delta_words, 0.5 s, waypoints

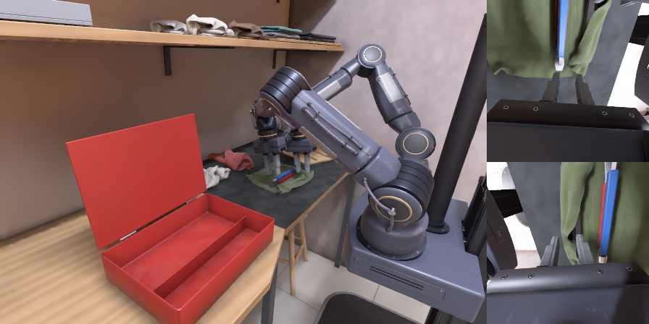R 238 415 961, 17 98 -14, -74 22 63, 28. L 119 402 907, 19 97 -17, 74 -26 -63, 26. Base. Camera 471, 1 38 93, 100 -2 0

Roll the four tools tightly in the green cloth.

R left 2 down 10 near 1 tipnear 7 tipright 8 close 3 L right 0 B500500500
